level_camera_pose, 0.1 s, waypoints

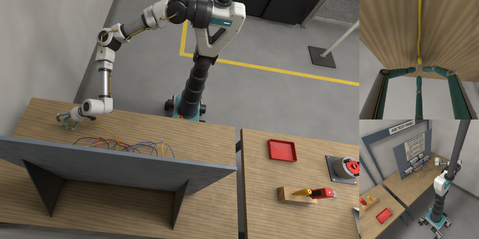R -520 1110 494, -73 68 1, -32 -32 -89, 22, tips 0 -17 199, 15 9 199, -15 9 200. Base. Camera 1964, 12 89 44, 99 -13 0
R370778373427568501468468411022t500500500i500500500m500500500 B500500500

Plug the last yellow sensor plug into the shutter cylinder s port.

R369781373427568502467468411010t500506498i492495497m510495496
